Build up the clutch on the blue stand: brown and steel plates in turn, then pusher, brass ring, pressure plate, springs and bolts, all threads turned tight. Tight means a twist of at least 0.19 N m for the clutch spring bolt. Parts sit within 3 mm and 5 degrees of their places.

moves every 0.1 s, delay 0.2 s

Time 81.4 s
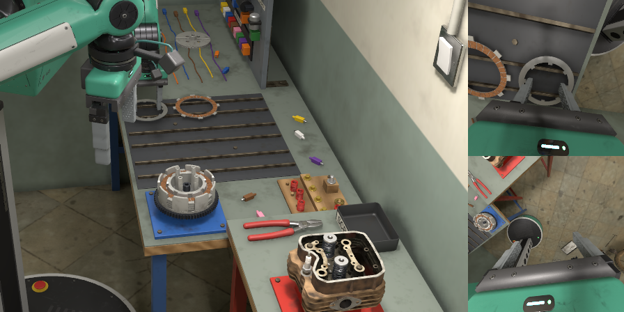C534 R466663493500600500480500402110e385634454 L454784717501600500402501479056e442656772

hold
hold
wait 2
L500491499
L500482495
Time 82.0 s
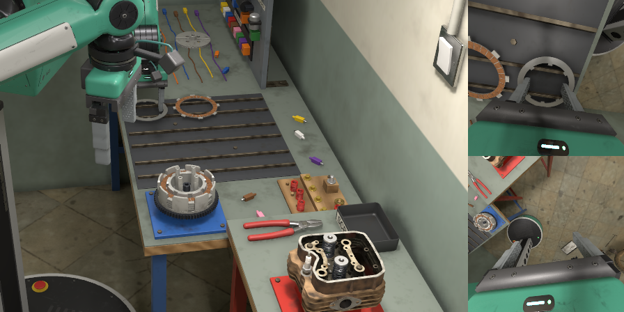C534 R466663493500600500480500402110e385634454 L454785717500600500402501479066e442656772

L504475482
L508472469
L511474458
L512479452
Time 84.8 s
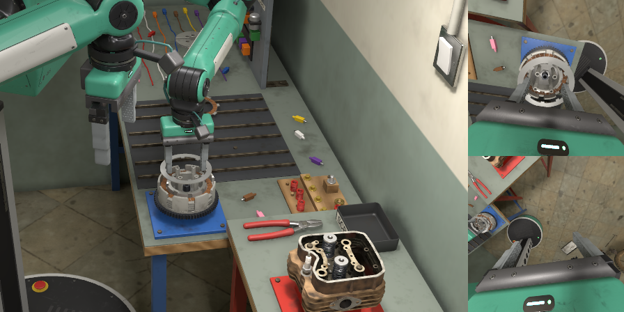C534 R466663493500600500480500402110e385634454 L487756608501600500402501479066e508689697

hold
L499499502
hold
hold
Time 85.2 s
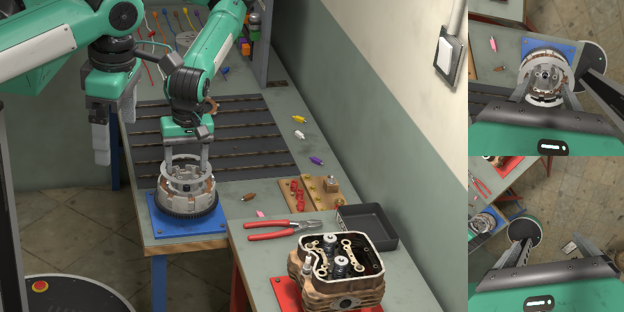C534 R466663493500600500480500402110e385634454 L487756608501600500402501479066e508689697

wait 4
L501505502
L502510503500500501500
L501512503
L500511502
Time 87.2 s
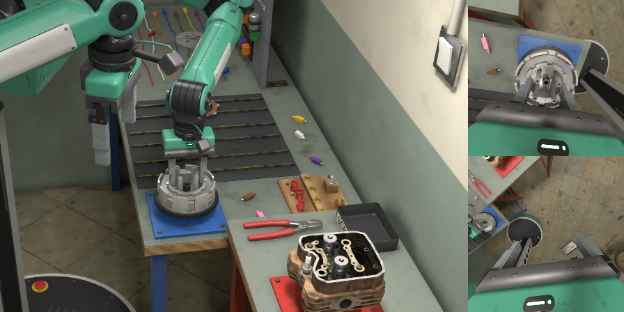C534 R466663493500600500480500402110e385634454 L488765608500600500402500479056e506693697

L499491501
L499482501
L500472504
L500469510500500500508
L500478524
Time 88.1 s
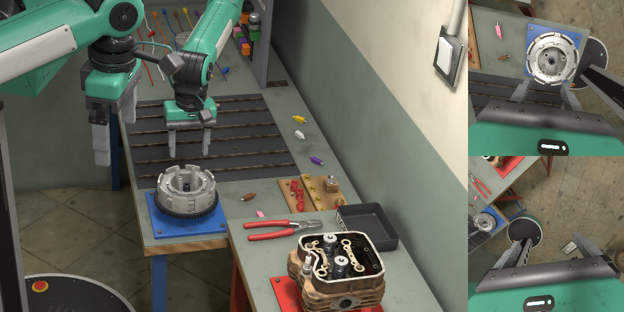C534 R466663493500600500480500402110e385634454 L488752620500600500402500479064e506686708

L502509556e472486555
L502510555500500500500e468486551
L502511556e465483550
L501511557e463481546
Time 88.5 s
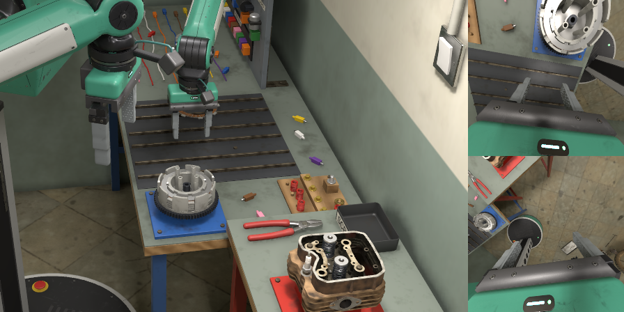C534 R466663493500600500480500402110e385635454 L488756644499600500402499479064e496680731

L502511556e462480542
L502510556
L502510556
L501511555
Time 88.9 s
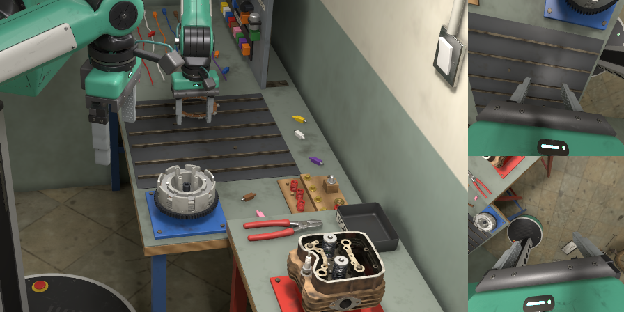C534 R466663493500600500480500402110e385635454 L489761668499600500402499479064e479672752

L501511555500499499500
L502510555
L502510556
L502510556
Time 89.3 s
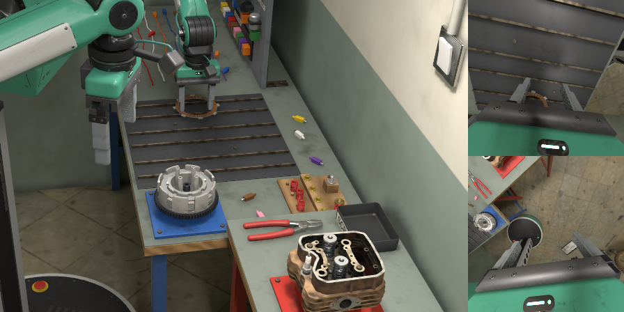C534 R466663493500600500480500402110e385634454 L489765692500600500402500478064e461664765

L502510555
L501510548
L501510540
L500513524
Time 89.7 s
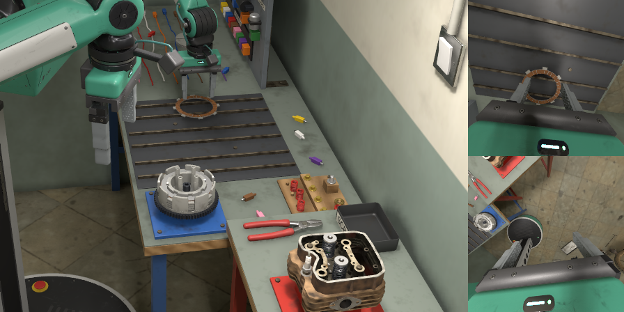C534 R466663493500600500480500402110e385634454 L490770716500600500402500478064e447656771

L500515510
L500511501
L499505500
L499501499
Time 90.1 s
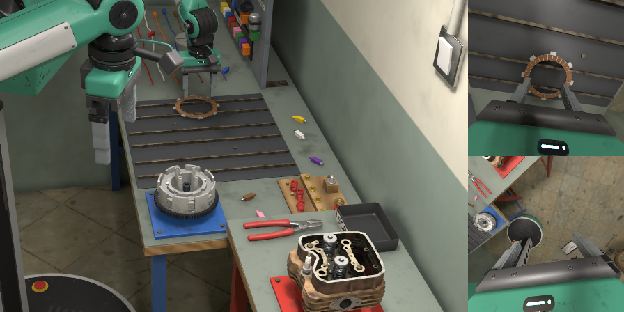C534 R466663494500600500480500402110e385634454 L490776725500600500402500478064e444655772

hold
hold
hold
hold
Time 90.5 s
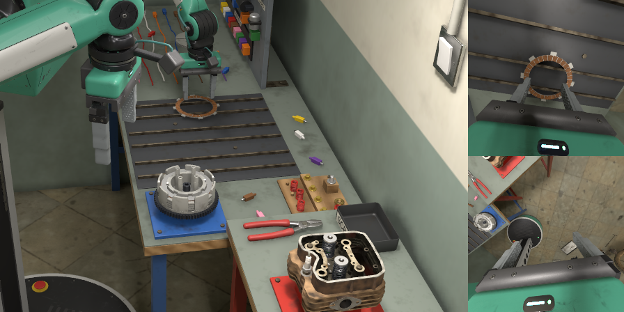C534 R466663493500600500480500402110e385634454 L490777724500600500402500478064e445656771

hold
hold
L499500499
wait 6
L497504501
L494509501
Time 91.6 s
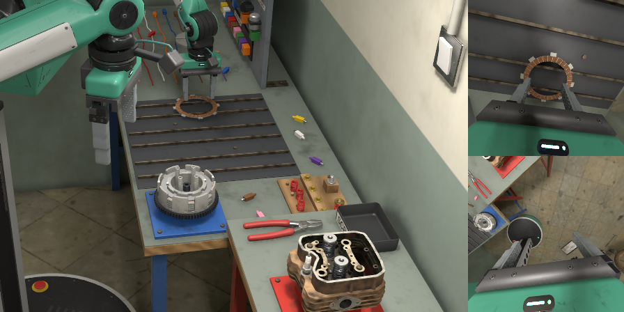C534 R466663493500600500480500402110e385634454 L490777724500600500402500478064e445656771

L495511501
L497511501
L499511500
L499510500
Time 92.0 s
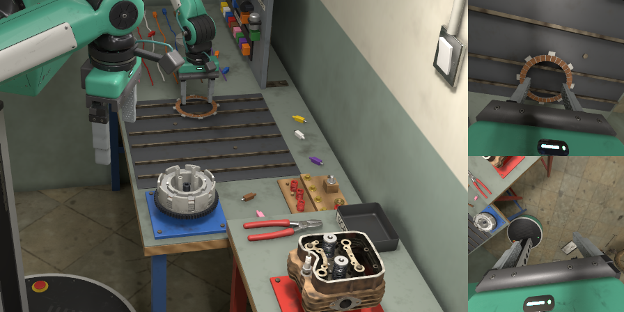C534 R466663493500600500480500402110e385634454 L488781724500600500402500478064e446657771

L500506500
L499503500500500500512
hold
L499500500
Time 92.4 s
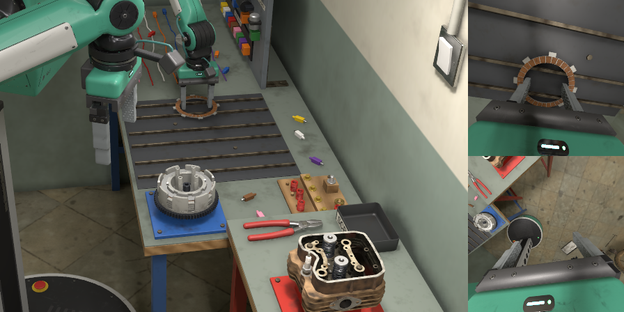C534 R466663493500600500480500402110e385634454 L488784724500600500402500478066e449659770

hold
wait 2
L499492499
L499482495
L499474481
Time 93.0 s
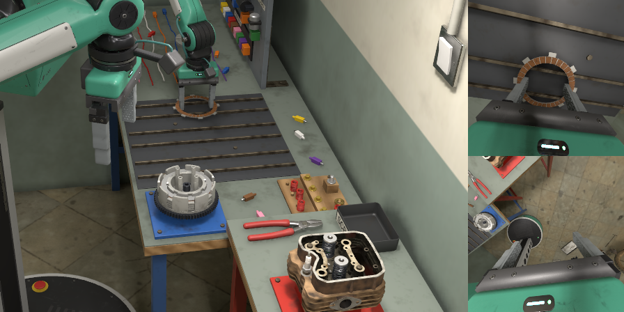C534 R466663493500600500480500402110e385634454 L488784724500600500402500478073e449659770

L498471466
L498474455
L498479449e523508492
L498484446
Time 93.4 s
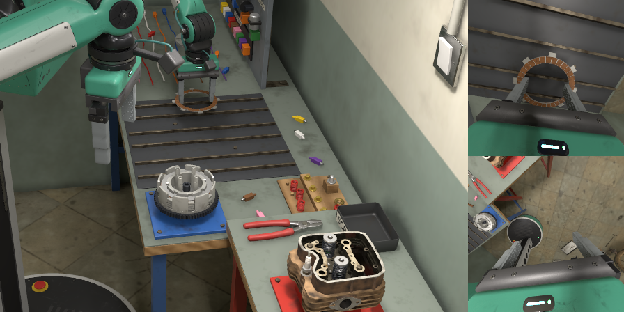C534 R466663494500600500480500402110e385634454 L488774714500600500402500478073e447657771

L498485445
L496487446
L496487445
L497487446
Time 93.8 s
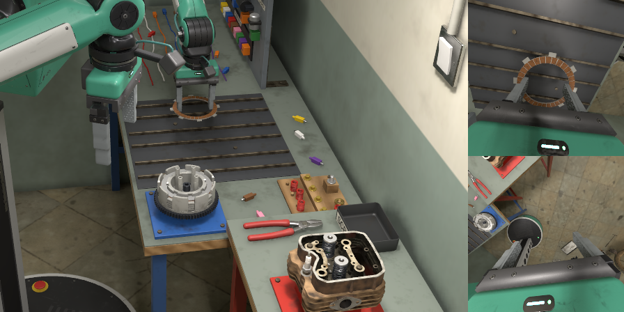C534 R466663493500600500480500402110e385634454 L488767691500600500402500478073e459662766

L498487446
L498487445e543519462
L497488445e543517458
L497487446
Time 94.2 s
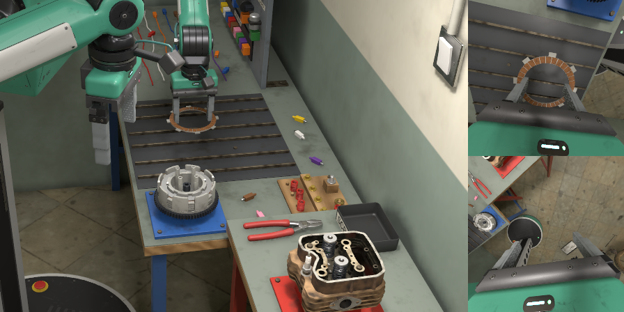C534 R466663493500600500480500402110e385634454 L488762667500600500403500478073e475672755

L497487445
L497489445
L498491445
L498494445e528512443
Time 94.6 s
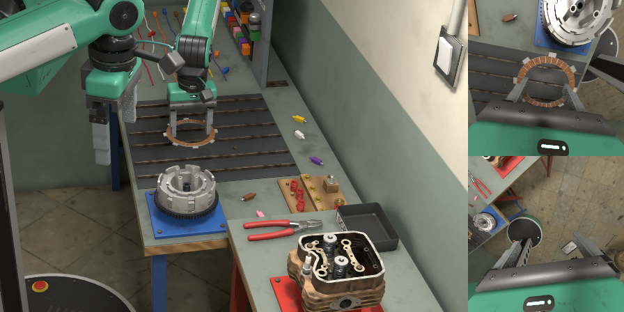C534 R466663493500600500480500402110e385634454 L488757644500600500403500478073e493679736

L497496446
L497497449
L497499455
L498501470
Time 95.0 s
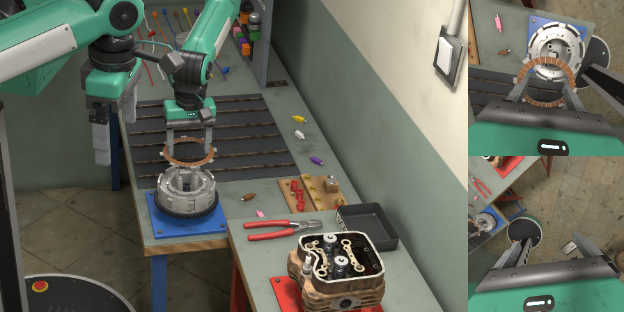C534 R466663493500600500480500402110e385634454 L488754619500600500403500478073e505685712

L499504485
L499505496
L499504501
hold
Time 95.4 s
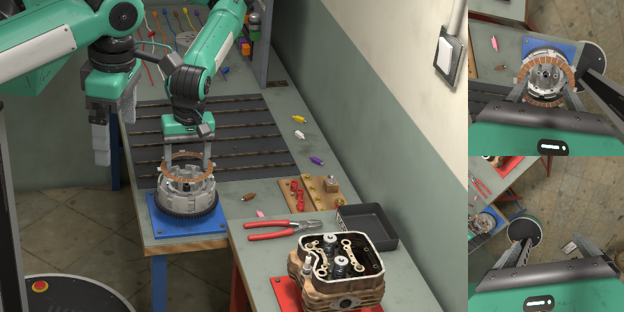C534 R466663493500600500480500402110e385634454 L488756608500600500403500478073e508689698

hold
hold
hold
hold
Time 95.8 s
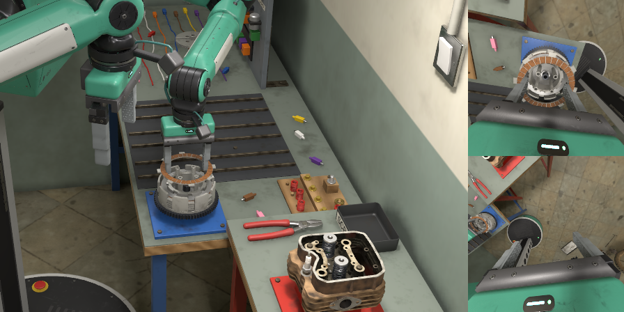C534 R466663493500600500480500402110e385634454 L488757608500600500402500478073e508690697

L500499502
hold
L499499502
hold
hold
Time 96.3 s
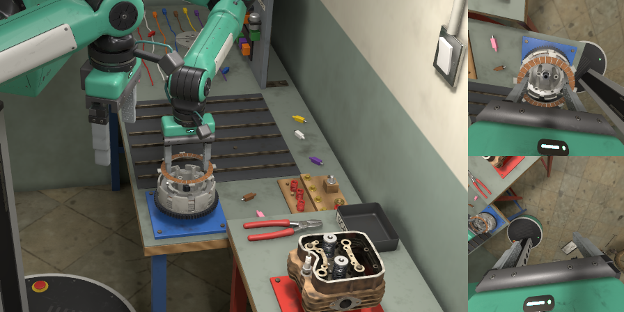C534 R466663493500600500480500402110e385634454 L488756608500600500402500478073e508690698

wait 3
L500505501
L500510500500500501500
L499512500
L499511501500500500500
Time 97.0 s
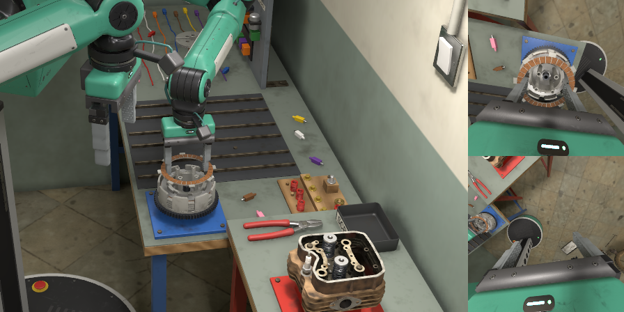C534 R466663493500600500480500402110e385634454 L488758608500600500402500478073e508690698

L499512501
L499512501
L499508501
L500503501
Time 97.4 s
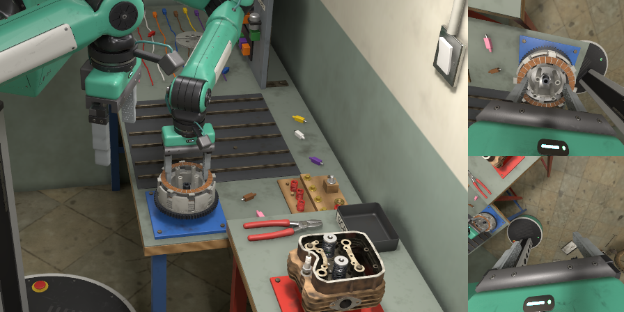C534 R466663493500600500480500402110e385634454 L488764608499600500402500478073e507693697

hold
hold
L499499501500500500490
L499499501500500500490
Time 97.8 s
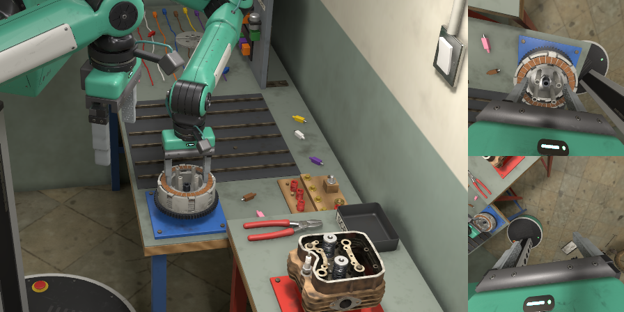C534 R466663493500600500480500402110e385634454 L488765608500600500402500478073e506694697

L499499501500500500493
hold
hold
hold
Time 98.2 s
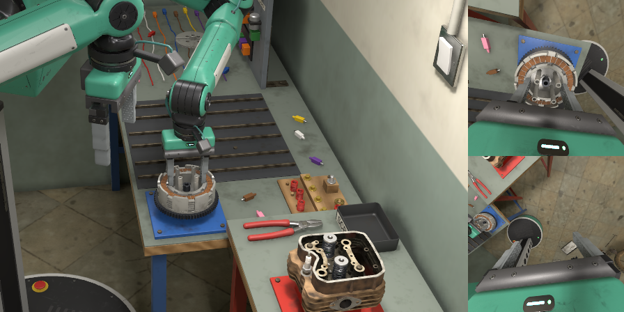C534 R466663493500600500480500402110e385634454 L488765608500600500402500478056e506694697

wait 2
L499491501
L500481502
L503472502
L507470504500500500461
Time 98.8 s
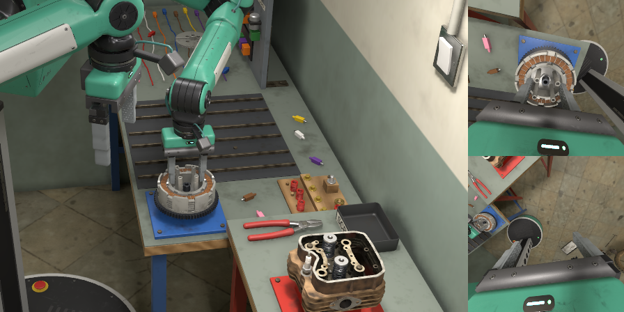C534 R466663493500600500480500402110e385634454 L488763608499600500402500478056e507693697

L522478508e506480510
L537490512
L548499515
L552504516
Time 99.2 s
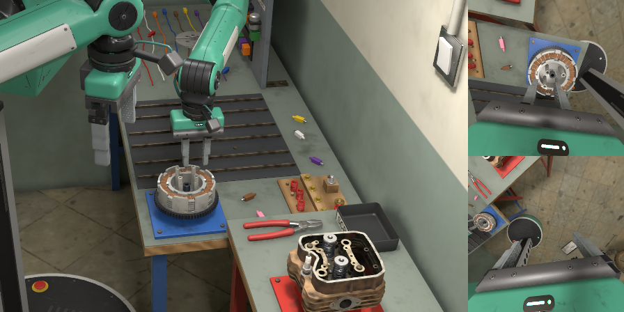C534 R466663493500600500480500402110e385634454 L495753610500600500402500478022e509686700

L554507517
L553509516
L552509516
L553510516499501499500
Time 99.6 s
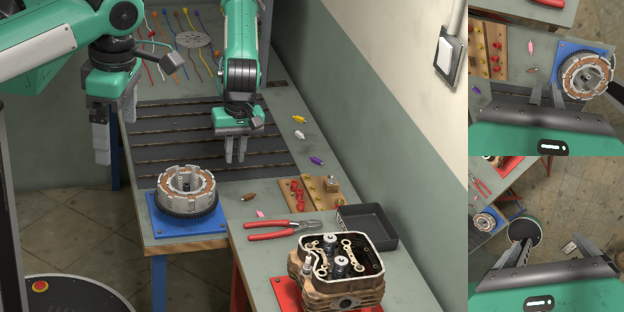C534 R466663493500600500480500402110e385634454 L517755617499600501402499478017e509682707

L553510516
L553510516
L553509516
L553510516
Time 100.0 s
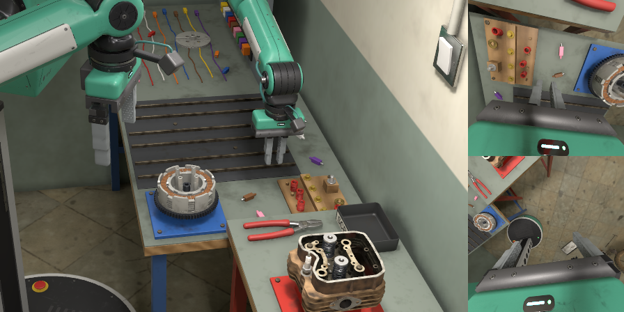C534 R466663493500600500480500402110e385635454 L540760624499600500402499479017e508681708

L553510516
L551510516
L546509514
L537510511
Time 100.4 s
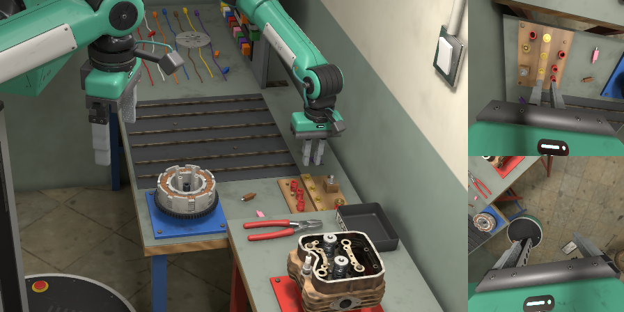C534 R466663493500600500480500402110e385635454 L563764631499600500402499479017e510681704

L522513507
L508515503
L501511501
L499505501
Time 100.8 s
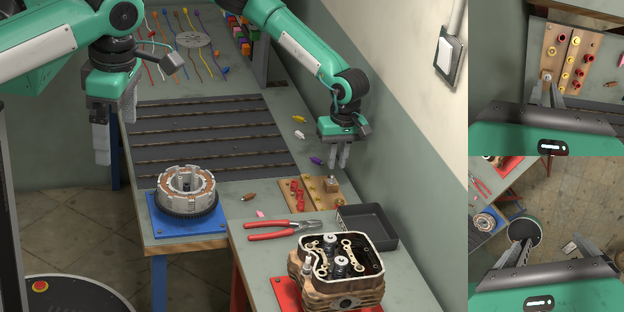C534 R466663493500600500480500402110e385635454 L577769636499600500402499479017e511683695

L499501501
hold
hold
hold
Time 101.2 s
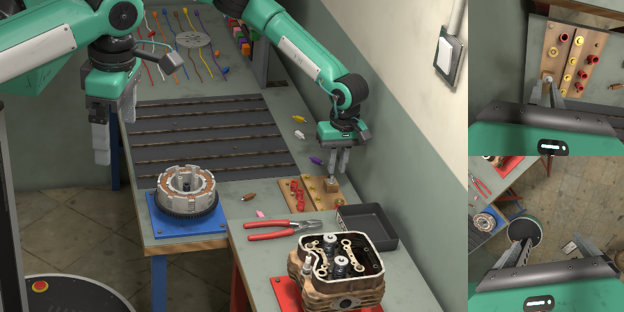C534 R466663493500600500480500402110e385635454 L577772635499600500402499479017e511685693

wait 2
L495504502
L492508502500499499500
L494511502
L497510502
L499511501
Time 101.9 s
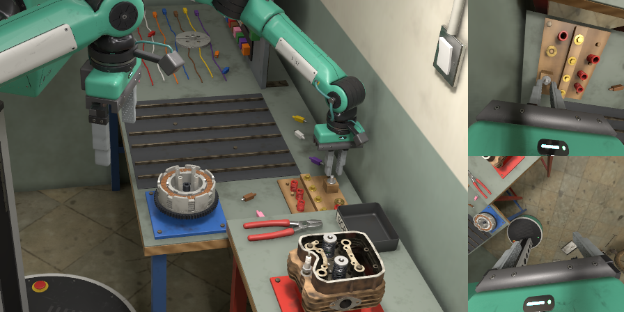C534 R466663493500600500480500402110e385635454 L575774636500600500402500478017e511686694

L499510501
L499507501
hold
L499501500500500500483
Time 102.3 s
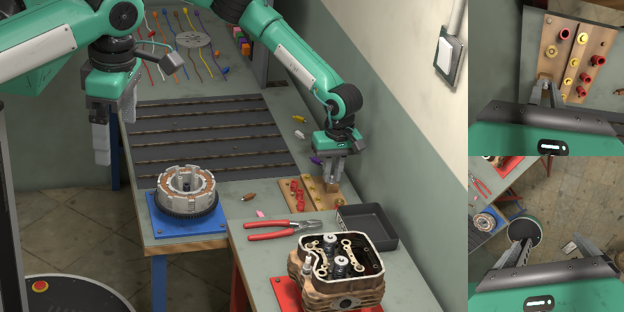C534 R466663493500600500480500402110e385635454 L575779636500600500402500478017e510688693

hold
hold
L499501501
hold
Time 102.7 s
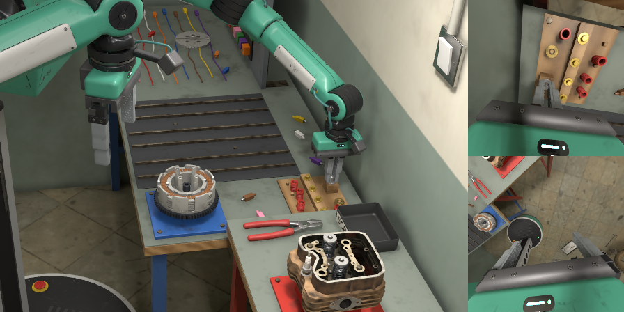C534 R466663493500600500480500402110e385635454 L575779636500600500402500478008e510689692

hold
L499496501
L499490501
L499482501
L497477500
L488476498
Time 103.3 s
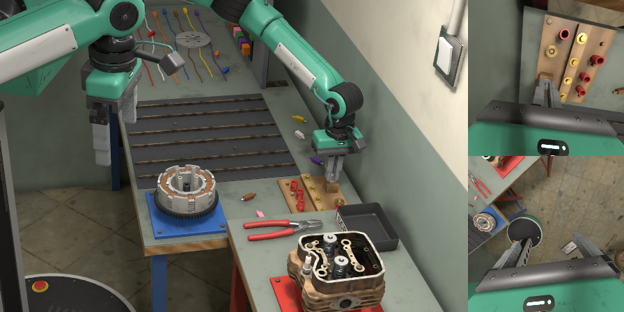C534 R466663493500600500480500402110e385635454 L575777636500600500402500478008e510688693

L477478494
L464479491
L452481487e498490519
L446482486
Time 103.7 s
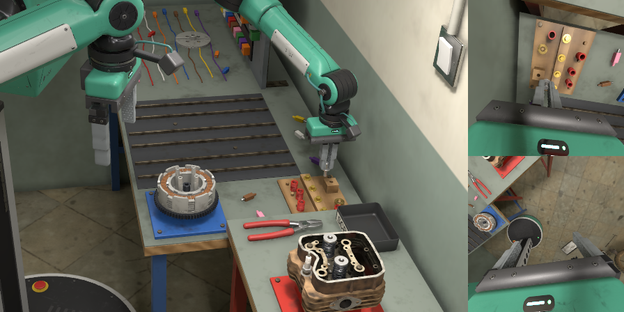C534 R466663493500600500480500402110e385635454 L568767633501600500402501478008e510683699

L446481485
L447481486
L447481485
L447481486
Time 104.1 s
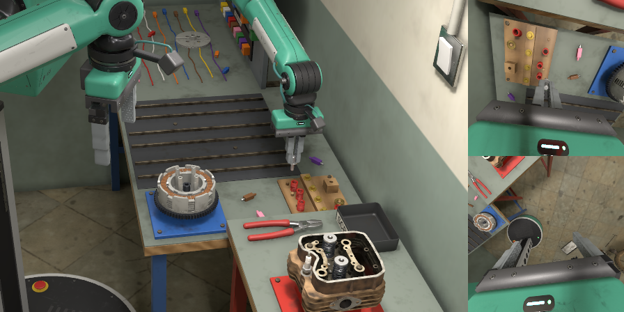C534 R466663493500600500480500402110e385635454 L546760627501600500402501478008e509680708

L446481485
L446482485
L446482485
L446484485
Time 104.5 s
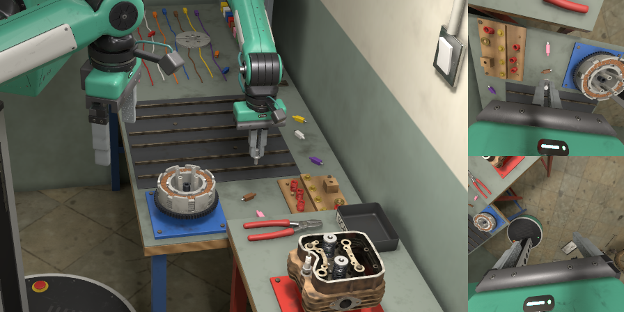C534 R466663493500600500480500402110e385635454 L524752619501600500403501478008e509679710

L446487485500500501500e505503483
L446493486e504507479
L450500487e502511478
L463512490
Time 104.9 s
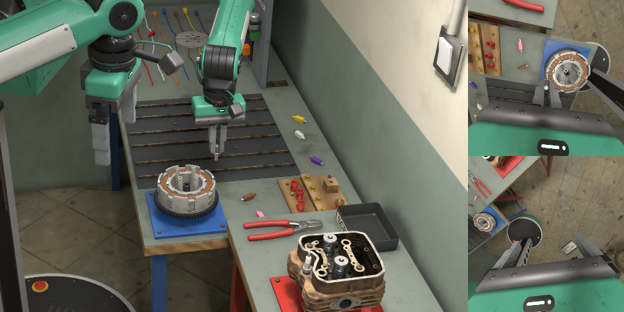C534 R466663493500600500480500402110e385635454 L501745612501600500403501478008e510680705

L479522495
L491525499
L498522501
L500514502
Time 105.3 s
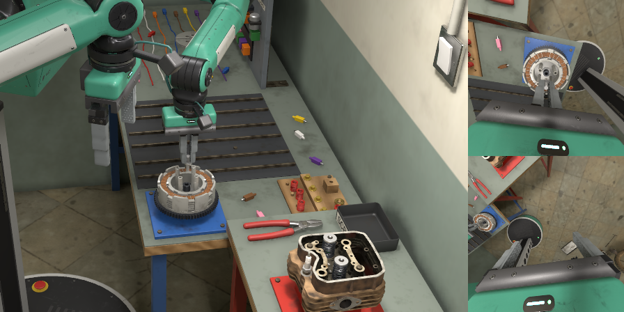C534 R466663493500600500480500402110e385634454 L488752608500600500402500478008e510686697

L500506501
hold
hold
hold
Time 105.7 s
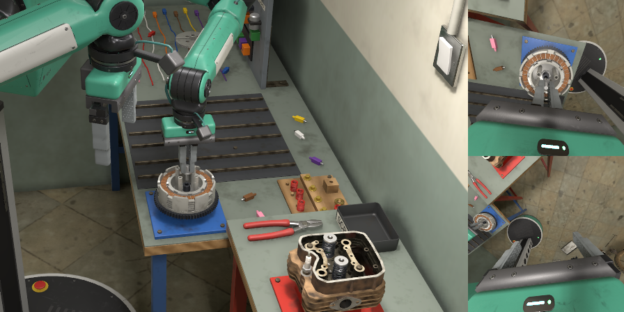C534 R466663493500600500480500402110e385634454 L488757608500600500402500478008e508689697

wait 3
L499503502
L499506503
L499506503
L499505502
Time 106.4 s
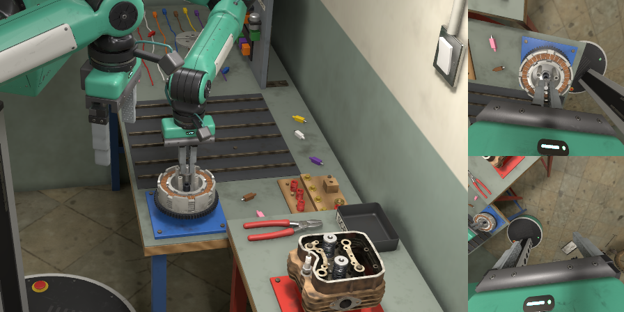C534 R466663493500600500480500402110e385634454 L488758608500600500402500478008e508689697

L499505501
L500505501
L500503501
hold
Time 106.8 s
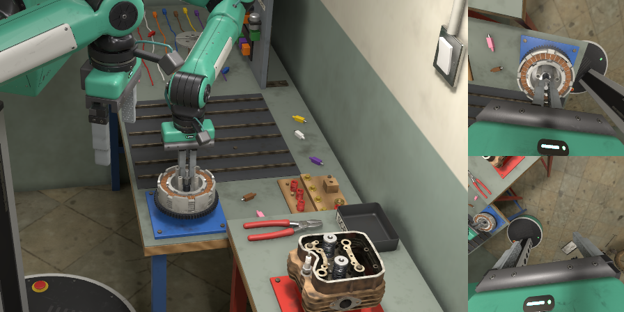C534 R466663493500600500480500402110e385634454 L488761608500600500402500478008e508691698

hold
L499503501
L499507501
L499509501
L499508501
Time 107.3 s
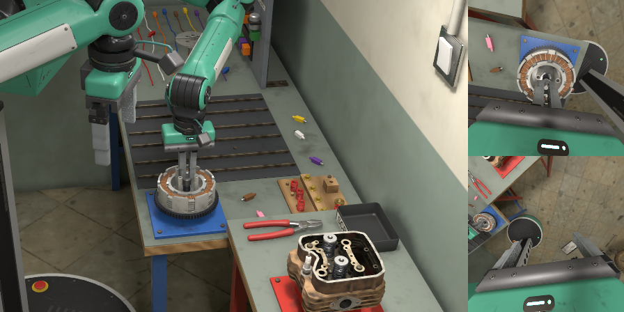C534 R466663493500600500480500402110e385634454 L488762608500600500402500478008e507691698

L499505501
L500502501500500500510
hold
hold
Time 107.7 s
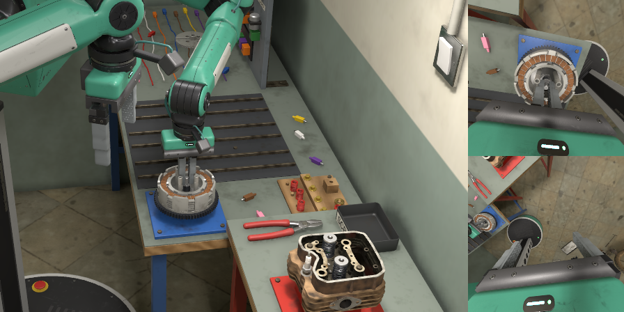C534 R466663493500600500480500402110e385634454 L488766608500600500402500478008e507693697

hold
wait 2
L499491501
L499481502
L501471502
